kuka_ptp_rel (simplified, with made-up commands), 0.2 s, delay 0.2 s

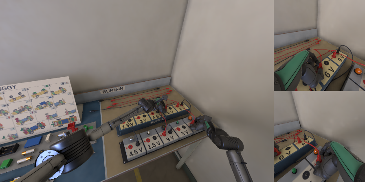R joints -9 12 15 117 16 -48 50, 492 -330 36, 51 40 -76, 70 -71 9, 14, tips 17 26 107, 17 68 108, 7 44 74, -10 40 65, -21 39 58. L joints 56 1 -64 60 36 -34 63, 589 -192 50, -3 -65 -76, -99 10 -5, 1, tips 19 -35 108, 18 -57 109, 6 -45 63, -10 -43 56, -22 -42 51. Torso joints 272. Base. Head 0 31. Camera 133 0 542, 80 0 -59, 0 -100 0

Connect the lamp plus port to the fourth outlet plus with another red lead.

R: PTP_REL {A1 2.22, A2 2.30, A3 0.55, A4 2.21, A5 2.20, A6 -7.95, A7 2.33}
R: GRIP(6.3)
R: SET_thumb({thumb_x 0.0, thumb_y 1.1, thumb_z 0.0})
R: SET_index({index_x 1.1, index_y -2.7, index_z 0.1})
L: PTP_REL {A1 0.03, A2 0.05, A3 0.02, A4 0.14, A5 -0.05, A6 -0.10, A7 0.06}
L: GRIP(0.0)
